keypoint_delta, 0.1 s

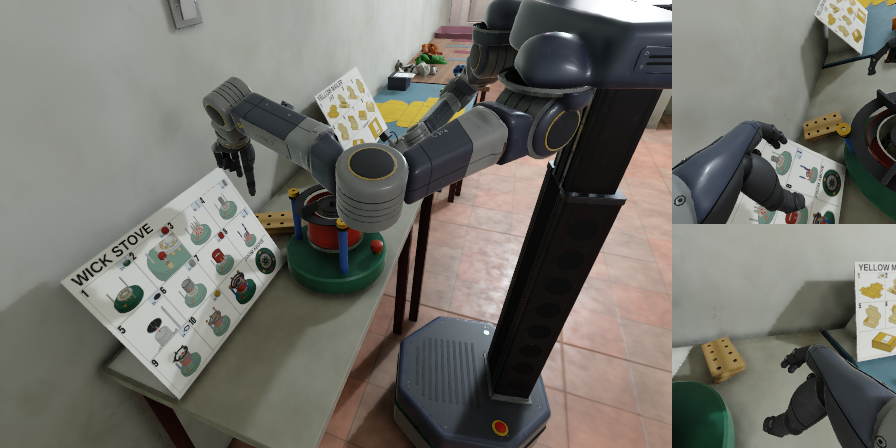R 30 587 1001, -51 81 -31, -60 -8 79, 76, tips 15 1 125, 23 92 126, 6 92 125, -10 41 66, -21 39 59. L -216 411 737, 0 100 0, 40 0 -92, 76, tips 15 -1 125, 23 -92 126, 6 -92 126, -10 -40 66, -22 -39 60. Base. Camera 700, -3 59 80, 100 4 0

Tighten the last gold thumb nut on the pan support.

R492501510502500498497498505t500500500i500500500m500500500r500500499l500500500 L482498483513499507487499494t500500500i500500500m500500499r500500500l501499499 B500500500
